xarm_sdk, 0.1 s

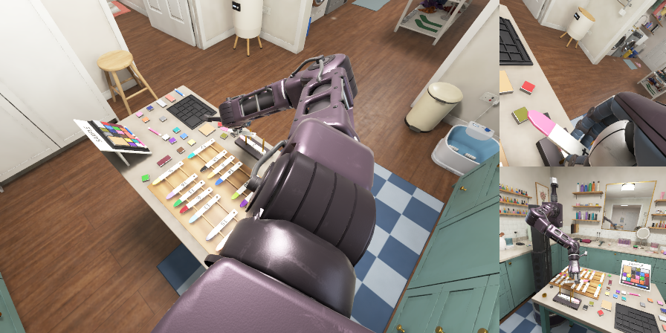R 362 -546 113, 6 -1 -100, 19 -98 2, 14, tips 13 26 104, 20 52 105, 5 52 106, -8 35 47, -18 35 43. Base. Head -64 56. Camera 82 -67 706, 24 -50 -83, -90 -44 0
arm.set_servo_cartesian([362.0, -546.4, 113.3, 178.8, -3.1, 11.2])
arm.set_gripper_position(145)
arm.move_thumb(12.7, 25.7, 104.4)
arm.move_index(20.1, 51.9, 105.3)
arm.move_middle(4.9, 52.3, 105.7)
arm.move_ring(-8.1, 34.7, 47.2)
arm.move_little(-18.5, 34.9, 42.6)
base.move(0.0, 0.0, 0.0)
head.move(-64.2, 55.9)

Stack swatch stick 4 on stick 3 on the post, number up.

arm.set_servo_cartesian([346.5, -560.6, 113.5, 178.9, -3.1, 1.1])
arm.set_gripper_position(2)
arm.move_thumb(13.5, 35.5, 101.4)
arm.move_index(19.1, 46.5, 103.7)
arm.move_middle(5.4, 47.5, 103.2)
arm.move_ring(-8.2, 34.5, 47.5)
arm.move_little(-18.1, 34.5, 42.8)
base.move(0.0, 0.2, 0.0)
head.move(-64.1, 55.9)
